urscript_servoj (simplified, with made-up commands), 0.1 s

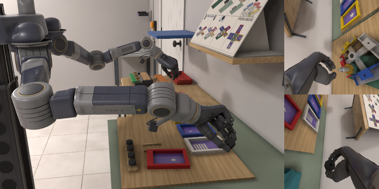R joints 74 79 -83 62 115 -38 -97, 628 -522 163, 62 -35 -70, 60 79 13, 31, tips 15 23 124, 24 69 125, 6 69 125, -10 43 56, -22 42 51. L joints 43 67 -58 65 61 -61 -54, 688 315 135, 39 32 -87, -62 78 1, 9, tips 15 -35 123, 23 -58 125, 6 -59 125, -10 -40 64, -21 -39 58. Torso joints 535. Base. Camera 309 -1153 517, 13 94 -31, 99 -14 -2
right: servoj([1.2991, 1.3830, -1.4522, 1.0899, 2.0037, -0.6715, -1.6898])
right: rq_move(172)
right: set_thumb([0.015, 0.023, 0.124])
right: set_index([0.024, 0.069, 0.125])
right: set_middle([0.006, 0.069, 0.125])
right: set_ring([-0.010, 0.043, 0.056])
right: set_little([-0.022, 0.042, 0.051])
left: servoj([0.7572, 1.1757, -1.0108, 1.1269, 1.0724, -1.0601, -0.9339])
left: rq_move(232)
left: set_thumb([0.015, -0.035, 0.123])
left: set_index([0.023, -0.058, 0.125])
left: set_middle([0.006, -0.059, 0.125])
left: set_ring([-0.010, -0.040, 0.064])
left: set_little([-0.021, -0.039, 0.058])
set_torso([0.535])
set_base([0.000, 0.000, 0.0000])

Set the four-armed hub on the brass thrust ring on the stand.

right: servoj([1.2991, 1.3840, -1.4538, 1.0913, 2.0031, -0.6709, -1.6863])
right: rq_move(211)
right: set_thumb([0.017, 0.036, 0.122])
right: set_index([0.023, 0.062, 0.124])
right: set_middle([0.006, 0.064, 0.123])
right: set_ring([-0.011, 0.042, 0.056])
left: servoj([0.7577, 1.1752, -1.0114, 1.1286, 1.0717, -1.0610, -0.9325])
left: rq_move(245)
left: set_thumb([0.015, -0.038, 0.124])
left: set_index([0.023, -0.054, 0.125])
left: set_middle([0.006, -0.055, 0.125])
left: set_ring([-0.010, -0.040, 0.067])
left: set_little([-0.021, -0.039, 0.060])
set_base([0.000, 0.000, -0.0005])
